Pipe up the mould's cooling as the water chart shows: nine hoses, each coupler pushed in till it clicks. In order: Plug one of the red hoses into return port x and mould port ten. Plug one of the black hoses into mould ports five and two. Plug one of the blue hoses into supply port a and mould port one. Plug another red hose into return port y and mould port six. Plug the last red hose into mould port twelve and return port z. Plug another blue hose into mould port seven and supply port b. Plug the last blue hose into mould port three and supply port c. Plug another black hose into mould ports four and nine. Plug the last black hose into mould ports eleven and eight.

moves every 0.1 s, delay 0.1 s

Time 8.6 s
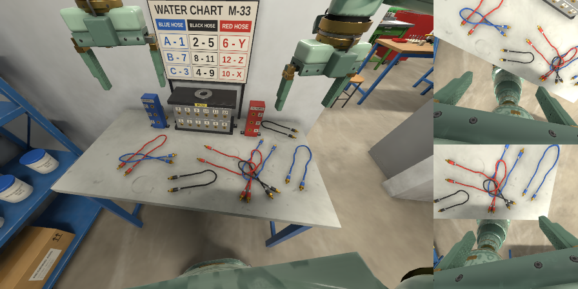C548 R551551325501600500599499512110e611512290 L452539330500600501599500512110e403500280

hold
R500500499 L500500499
R498500499500501501500
R496501499500502502500
R493502498499503504500e501502500 L500499500
R491503497499504506500e502502499
R488504496499506508500e504504498
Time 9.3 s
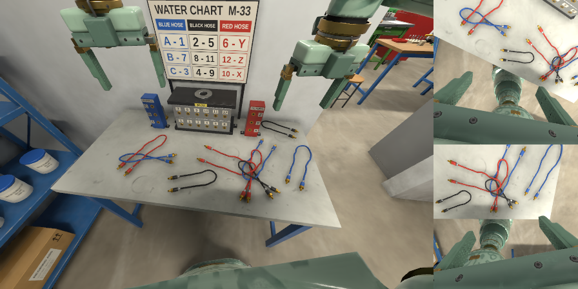C548 R550552325498600500599502510110e612513290 L452539330500600501599500512110e403500280

R484504495498507510500e504504498
R480503494496509512500e503505499
R477502493495511514500e504507499
R473501492493514516500e504507499
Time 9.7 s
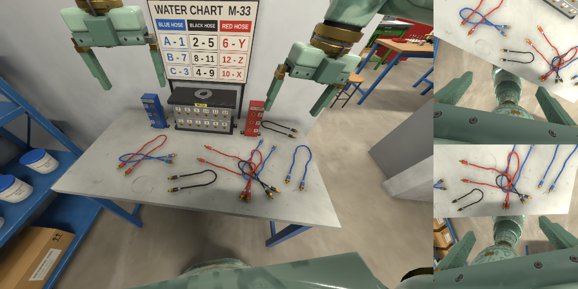C548 R543553323484599497599516499110e613514289 L452539330500600501599500512110e403500280

R470499490491516518500e505507498
R468496488488518520500e506508497
R466491488485520521500e507510497
R464486488481523523500e505510498
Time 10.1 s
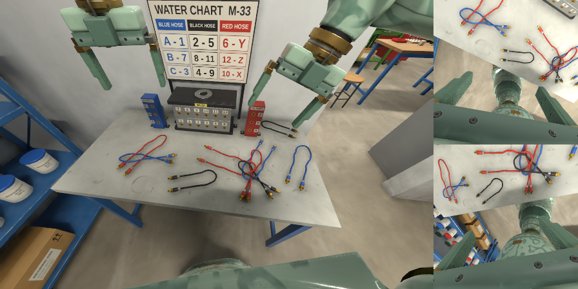C548 R531553319460591492589537474110e615517289 L452539330500600501599500512110e403500280

R463481489477525524500e508511496
R465474490472527525500e507511496
R467469493467528526500e508512495
R471464498463529527500e508512494
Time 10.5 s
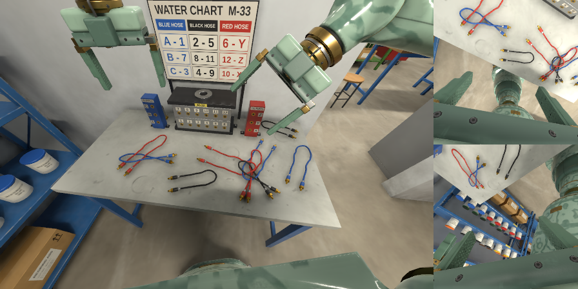C548 R516546315429569486558547433110e617521288 L452539330500600501599500512110e403500280

R476461505458529527500e508511494
R482459512453529527500
R489460519450529528500
R496462528446528529500
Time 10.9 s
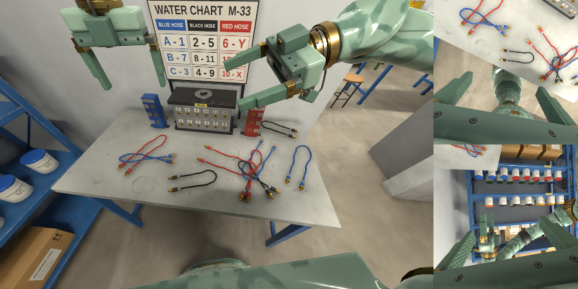C548 R505531317405530493510508401110e620525286 L452540330500600501599500512110e403500280

R502465536445526530500
R504469543446524531500
R505476547448523531500
R506486550450522529500
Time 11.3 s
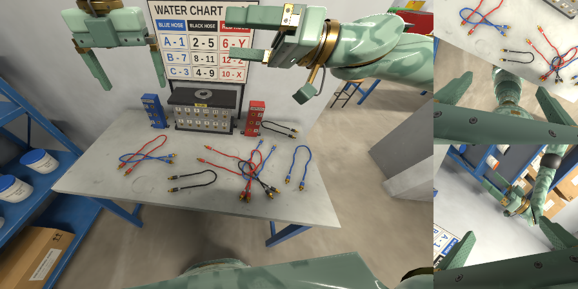C548 R505516331403494522487434426110e621530285 L452540330500600501599500512110e403500280

R507498549451521526500
R508511546452521524500e486513517
R508525540452521521500e485519518
R509538532452520518500e484520517
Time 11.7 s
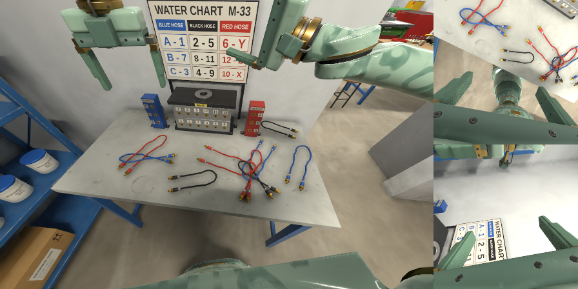C548 R507515351419489558507401490110e617533291 L452540330500600501599500512110e403500280

R508546522454519515500e485518515
R507552512455517511500e486517513
R506555502457516508500e485517512
R505554492460514505500e486517510
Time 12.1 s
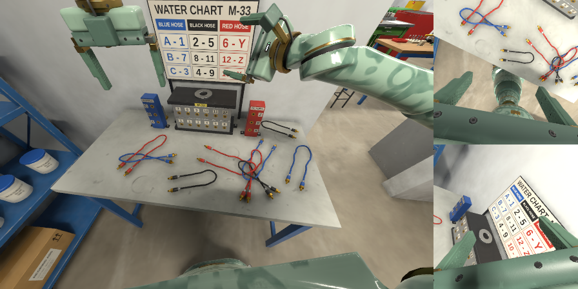C548 R511533361438520576533419548110e611541297 L452539330500600501599500512110e403500280

R504552484462513502500e488516509
R504547478465511500500e488516508
R505542475468509498500e488516507
R505537473471507497500e488515506
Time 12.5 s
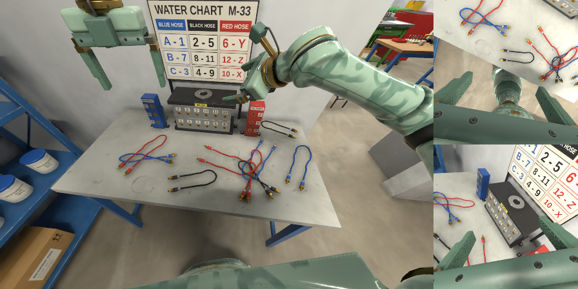C548 R513554355450556565548456575110e606548300 L452539330500600501599500512110e403500280

R504531472475505496500e489514505
R504525472478504495500e490514504
R504521474481502495500e490512503
R505517477484501495500e492510502
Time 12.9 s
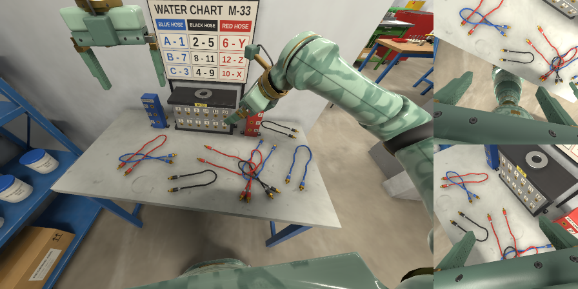C548 R515568344458579544554483582110e601554302 L452539330500600501599500512110e403500280

R504513480487501496500e493509502
R504509484489500496500e494508502
R503507487491500497500e494506502
R502505490494500498500e496505501
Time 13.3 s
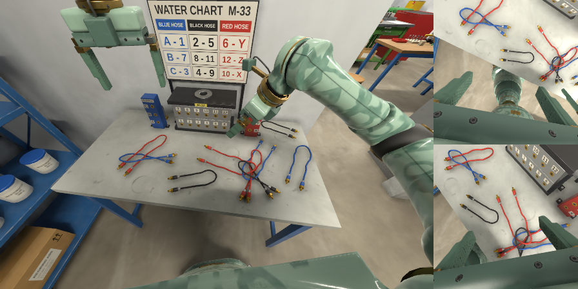C548 R517574336464589528554496584110e599559302 L452539330500600501599500512110e403500280

R501504493496500498500e498503501
R501502496e497501501
hold
hold
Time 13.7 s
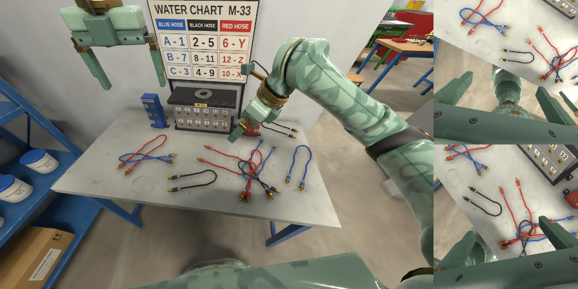C548 R518576333466591522554500584110e597560303 L452539330500600501599500512110e403500280

hold
B501501499
B504504497
B507507494
B511510490
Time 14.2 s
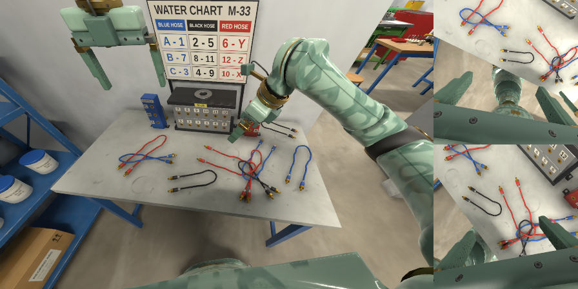C548 R518576333466591522554500584110e597560303 L452539330499600501599500512110e403500280

B514513487
B517517485
B520519483
B523521481
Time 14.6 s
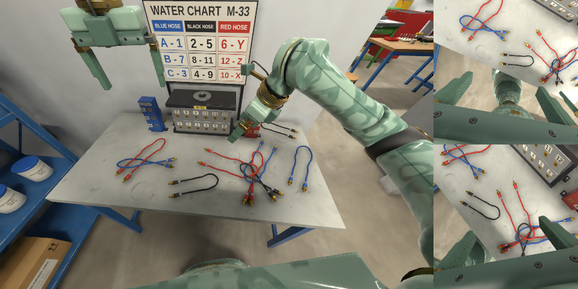C548 R518576333466591522554500584110e597560303 L452539330499600501599500512110e403500280

B525523479
B526525477
B527525477
B527525477
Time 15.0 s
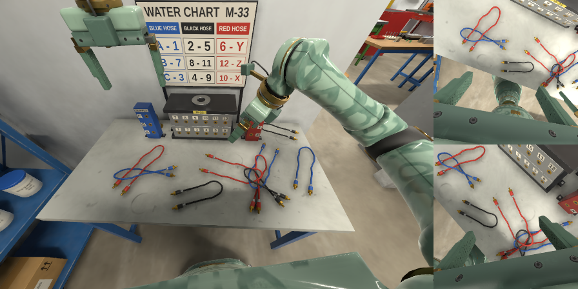C548 R518576333466591522554500584110e597560303 L452539330500600501599500512110e403500279

B527525477
B527526477
B526524478
B524522479
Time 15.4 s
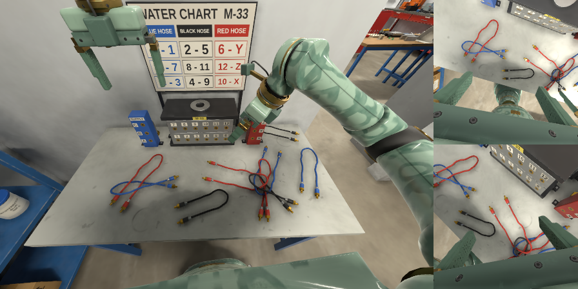C548 R518576333466591522554500584110e597560303 L452539330500600501599500512110e403500280

B522521481
B520519483
B517516486
B514513488
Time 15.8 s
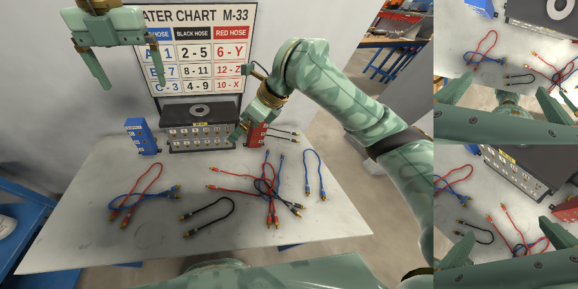C548 R518576333466591522554500584110e597560303 L452539330500600501599500512110e403500280

B510509491
B506506494
hold
hold
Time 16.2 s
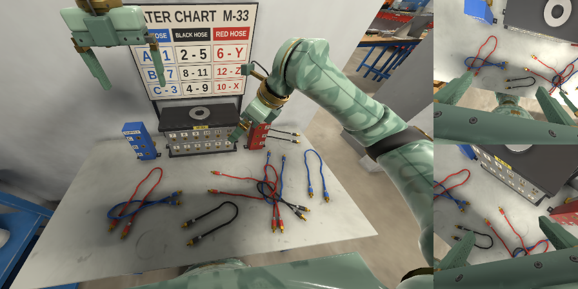C548 R518576333466591522554500584110e597560302 L452539330500600501599500512110e403500279

hold
hold
hold
hold
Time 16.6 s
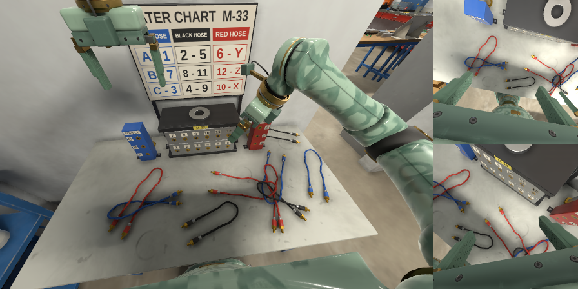C548 R518576333466591522554500584110e597560303 L452539330500600501599500512110e403500280

R500499499
hold
hold
R496509500501498501462 L503506500504496500460
R491521501502495503460 L507515499509492501460
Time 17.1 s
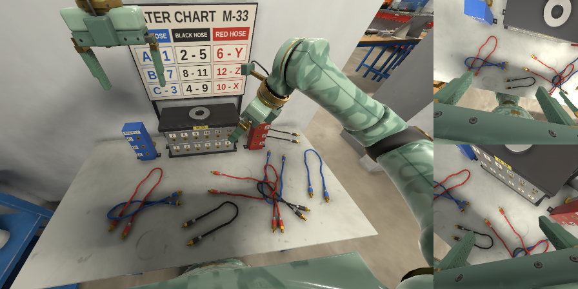C548 R518576333466591522554500584109e597560303 L453539330500600501599500513110e403500280

R486537501502492504460 L511529497512487503460
R483549502503490505463 L515541494512484503460
R480558502503489506500e487556474 L521550488508483502464
R480563502504489507500 L524551482503483500500
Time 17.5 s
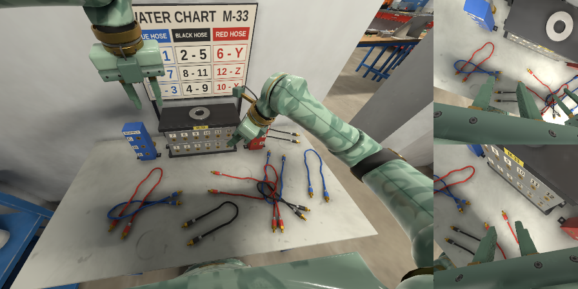C548 R511592334458588520543500590033e595574298 L458553329494598516595501532032e401502280

R480567501504489507500 L524548479499485499500
R482566501503490506500 L521541480497488498500
R486561500502493505500 L515532485497492498500
R492553500502496503500e489525476 L509523491497495498500
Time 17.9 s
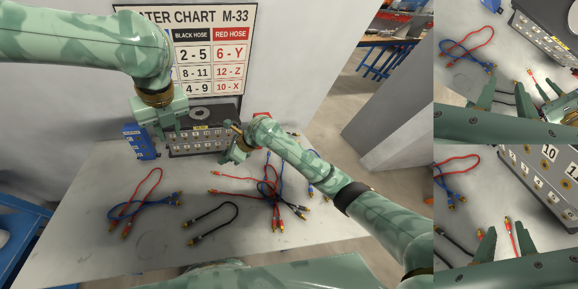C548 R503620334447583515528501596033e588594286 L467573321492599514586500550032e406506285

R496541499e491518481 L504512495
R499529499
R500514500
R501505500500500500500
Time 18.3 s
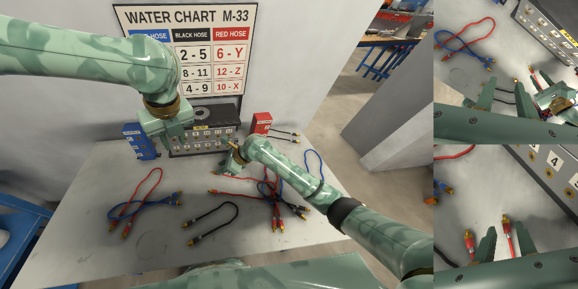C548 R501635334445582514525500597033e585601278 L469577319493599512585500553032e407508287

R500500500
L500500500
hold
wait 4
R497507500501498501500
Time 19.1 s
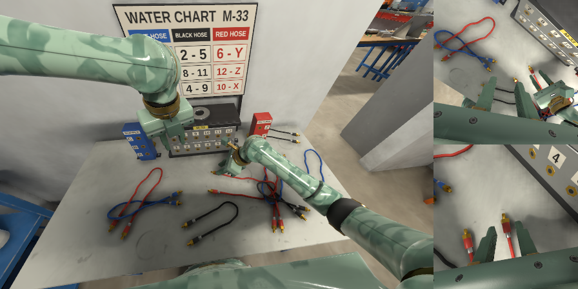C548 R501636334445582514525500597033e585602278 L469577319493599512585500553032e407509287

R494515500501497502500
R495518500500498502500
R498517499
R500513499
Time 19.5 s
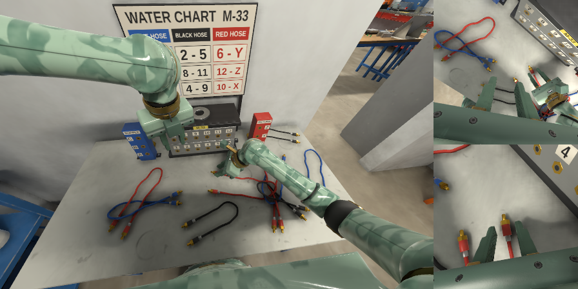C548 R499640334443581513523500597033e583603277 L469577319493599512585500553032e407509287

R500507499
R500502500
R500502500500500500467
hold
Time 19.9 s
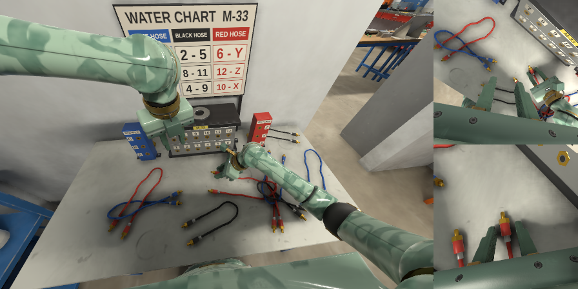C548 R499644334442581513523500597033e582604276 L469577319493599512585500553032e407509287

hold
hold
hold
hold
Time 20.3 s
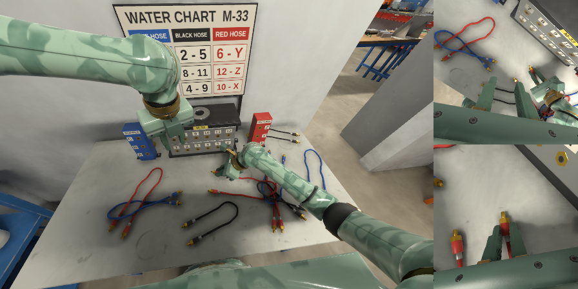C548 R499644335442580514523500597014e582604276 L469577319493599512585500553032e407509287

hold
R500493499500500500500
R501484500
R504474503
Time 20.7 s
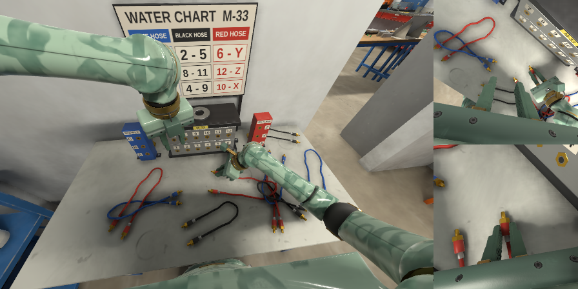C548 R499642334442580514523500597014e583604275 L469577319493599512585500553032e407509287

R508469504500500498500
R510464504499501497500
R512461505499501497500e509485516
R513460505499501497500e509483516
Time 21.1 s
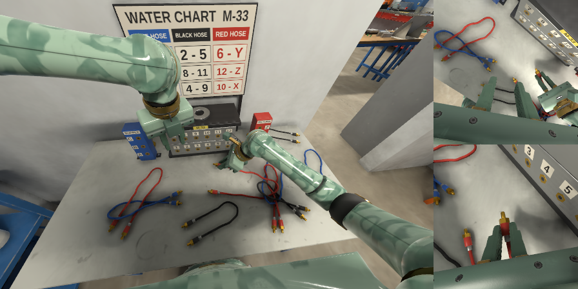C548 R503629336445582514524499597014e586599280 L469577319493599512585500553032e407509287

R514460506499501497500e509480518
R514460506498501497500
R514460506498501496500
R514460506499501496500
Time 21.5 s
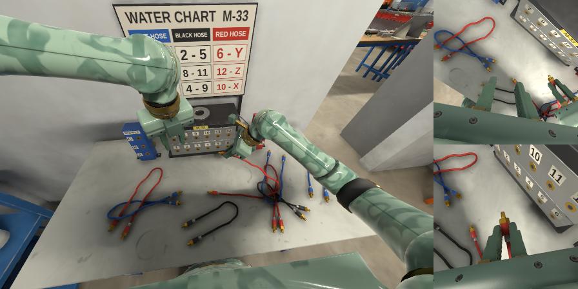C548 R509613338449585514526500597014e590591287 L469577319493599512585500553032e407509287

R513459505499502496500
R512459504498502496500
R511458504498501496500
R511459504499501497500e503471516
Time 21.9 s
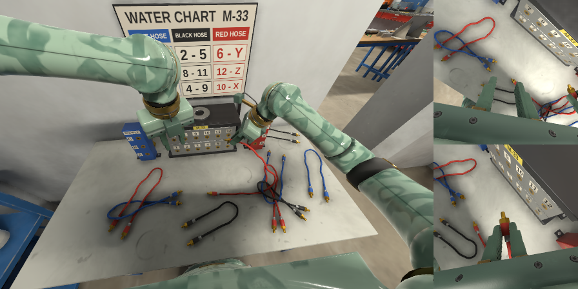C548 R514596341454588514529500596014e594579295 L469577319493599512585500553032e407509287

R510459503499501497500e502472514
R509457503499501496500
R507457503498501496500
R506458502498501496500
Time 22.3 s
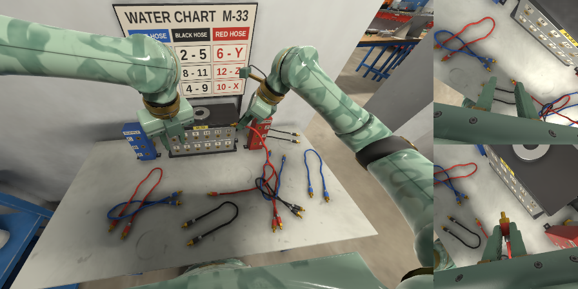C548 R518579342459590514531499595014e595566301 L469577319493599512585500553032e407509287

R506458501498501496500
R507457501499501496500
R506457501499502497500
R505457501499502497500e495464506
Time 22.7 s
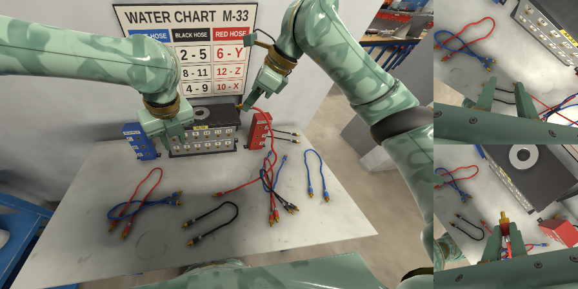C548 R521561343464592513533500595014e595550306 L469577319493599512585500553032e407509287

R504457500499501496500e491464506
R504458500498501496500
R503457500498501496500
R503457500499501496500
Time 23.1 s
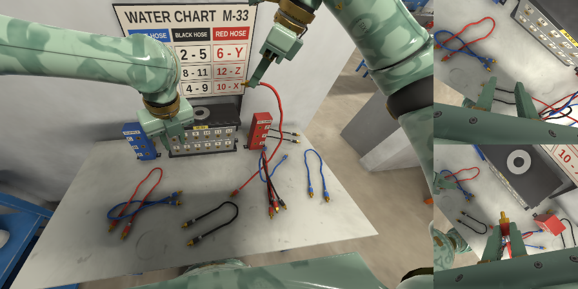C548 R523543344469594511535501594014e593535308 L469577319493599512585500553032e407508287

R503459499499501496500
R503462499499502497500
R502467499499501497500
R501474500e493472493
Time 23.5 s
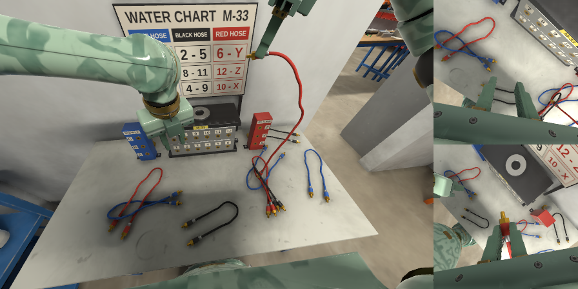C548 R525527344474596510537500593014e589518307 L469577319493599512585500553032e407508287

R501481500500501498500e495480494
R501489499500501499500e497490497
Re499497499
hold
